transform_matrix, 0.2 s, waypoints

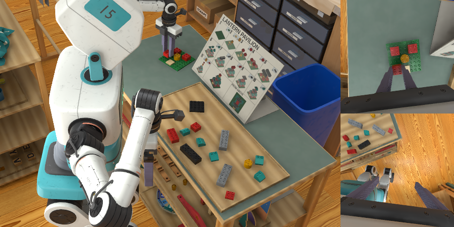R 239 -260 1063, 0 0 -100, 0 -100 0, 128. L 323 650 791, 0 1 -100, 70 -71 0, 30. Base. Camera 251 -1136 2146, 4 71 -70, 100 -2 3
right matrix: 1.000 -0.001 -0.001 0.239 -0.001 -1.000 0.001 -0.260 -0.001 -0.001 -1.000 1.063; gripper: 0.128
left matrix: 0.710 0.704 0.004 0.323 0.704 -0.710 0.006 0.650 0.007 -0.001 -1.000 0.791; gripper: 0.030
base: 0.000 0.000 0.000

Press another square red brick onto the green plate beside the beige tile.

right matrix: 1.000 -0.001 -0.001 0.240 -0.001 -1.000 0.001 -0.260 -0.001 -0.001 -1.000 1.063
left matrix: 0.711 0.703 0.004 0.323 0.703 -0.711 0.006 0.651 0.007 -0.002 -1.000 0.779; gripper: 0.000
